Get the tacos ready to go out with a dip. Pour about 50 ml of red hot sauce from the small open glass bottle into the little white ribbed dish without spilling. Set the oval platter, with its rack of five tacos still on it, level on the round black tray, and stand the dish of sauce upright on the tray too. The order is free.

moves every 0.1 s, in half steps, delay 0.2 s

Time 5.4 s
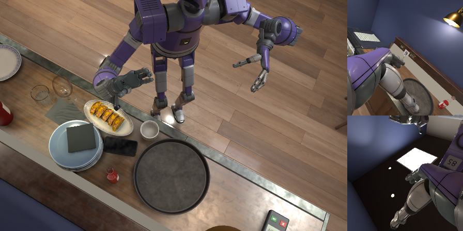C566 R488725371514425435580470552096t515488623i521606624m504606625r487607622e453813447 L592738398425546453448503585096t515512623i521394624m504394625r487393622e663765476

R484526460549480455500
R482526458548482453500
R485528457548484453500
R485532457547486455500
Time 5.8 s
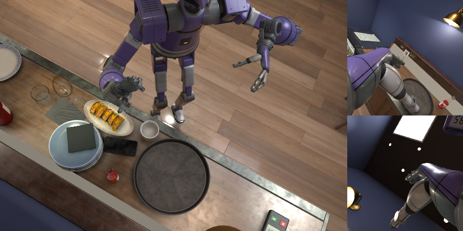C566 R484731361504452412555427542096t515488623i521606624m504606625r487607622e457817450 L592738398425546453448503585096t515512623i521394624m504394625r487393622e663765476

R486538459547488457500
R490544460548488459500
R496552462550488461500
R498560462549490463500
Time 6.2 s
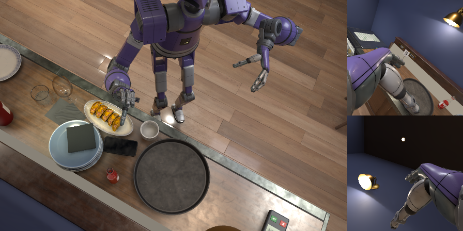C566 R481741351503486401523404514096t515488623i521606624m504606625r487607622e461819450 L592738398425546453448503585096t515512623i521394624m504394625r487393622e663765476

R502566468550492466500
R507572473554492469500
R511576480555490471500
R514582487555490473500
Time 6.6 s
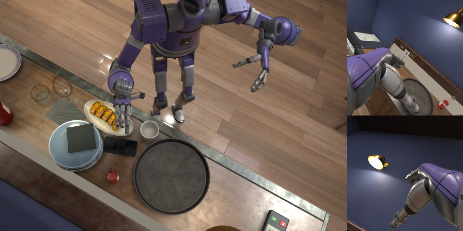C566 R482756344511523403497403477096t515488623i521606624m504606625r487607622e463820449 L592738398425546453448503585096t515512623i521394624m504394625r487393622e663765476

R518588496556490478500
R519586507555488479500
R520586518557486482500
R518586525557486482500e478488506
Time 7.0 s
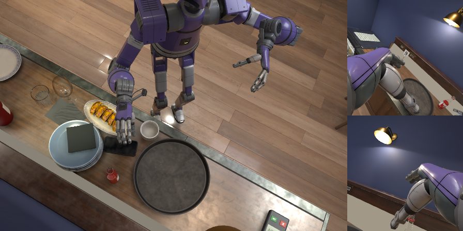C566 R486776344526556421484422440096t515488623i521606624m504606625r487607622e460819450 L592738398425546453448503585096t515512623i521394624m504394625r487393622e663765476

R517580536555486481500
R513572543553486481500
R509566552551484478500
R504558557550484476500
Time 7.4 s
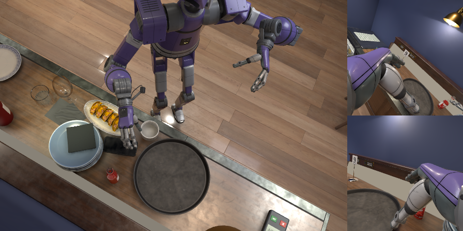C566 R490795352542577452483455412096t515488623i521606624m504606625r487607622e455816452 L592738398425546453448503585096t515512623i521394624m504394625r487393622e663765476

R497546557545488473500
R494534554538492473500
R491520541528496479500
R490510528519498484500
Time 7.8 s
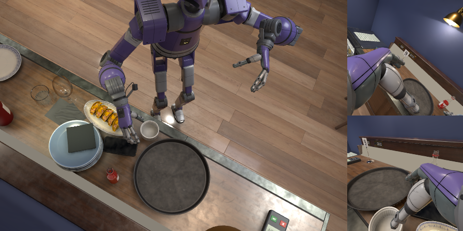C566 R491805366560578483486490401096t515488623i521606624m504606625r487607622e451815457 L592738398425546453448503585096t515512623i521394624m504394625r487393622e663765476

R494506513511498490500
R499502504
R500500500500500500500
hold
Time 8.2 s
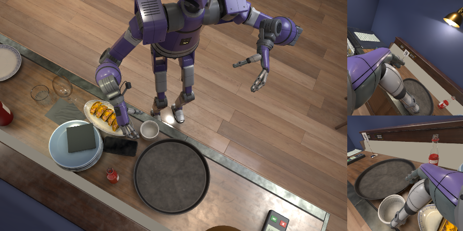C566 R490807370567574492487500401096t515488623i521606624m504606625r487607622e451815459 L592738398425546453448503585096t515512623i521394624m504394625r487393622e663765476

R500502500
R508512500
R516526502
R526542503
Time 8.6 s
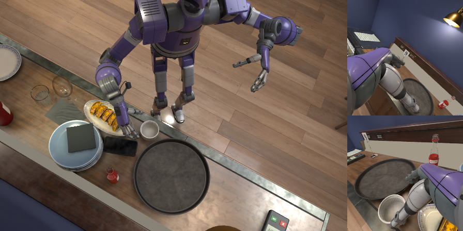C566 R491808370566574491487500401096t515488623i521606624m504606625r487607622e451816460 L592738398425546453448503585096t515512623i521394624m504394625r487393622e663765476

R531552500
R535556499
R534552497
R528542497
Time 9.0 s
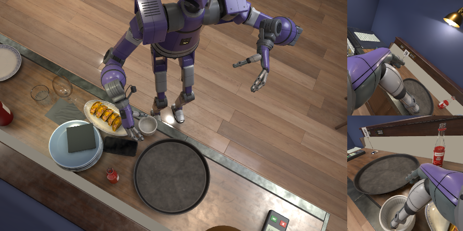C566 R497818370566574491487500401096t515488623i521606624m504606625r487607622e456819464 L592738398425546453448503585096t515512623i521394624m504394625r487393622e663765476

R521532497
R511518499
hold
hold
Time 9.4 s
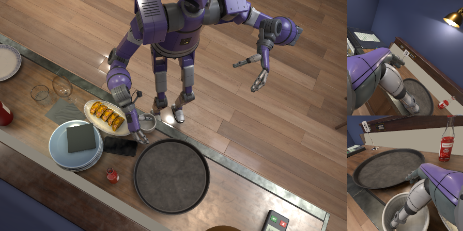C566 R502825370566574491487500401096t515488623i521606624m504606625r487607622e460822465 L592738398425546453448503585096t515512623i521394624m504394625r487393622e663765476

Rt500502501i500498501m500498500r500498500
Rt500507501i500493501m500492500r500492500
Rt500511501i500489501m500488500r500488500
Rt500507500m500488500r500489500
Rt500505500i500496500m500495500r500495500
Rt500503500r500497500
